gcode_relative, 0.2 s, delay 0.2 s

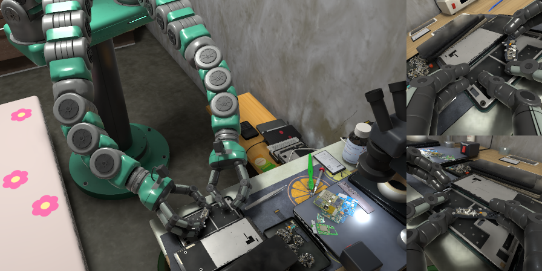R 960 -300 23, 90 33 -29, 39 -91 16, 50, tips 0 -34 145, 12 28 146, -12 37 146. L 984 -226 23, 66 -64 -40, -75 -55 -37, 10, tips 0 14 145, 12 -14 147, -12 -14 147. Camera 1308 -615 702, -53 51 -68, 70 71 -1

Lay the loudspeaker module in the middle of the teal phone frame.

T1 G91 G1 X0.0 Y0.0 Z0.0 A0.0 B0.0 C0.0 S54.9
T1 M100 (thumb) 0.0 -1.4 0.0
T1 M100 (index) 0.0 1.0 0.0
T1 M100 (middle) 0.0 2.0 0.1
T2 G91 G1 X0.0 Y0.0 Z0.0 A0.0 B0.0 C0.0 S15.7
T2 M100 (thumb) 0.0 0.9 0.9
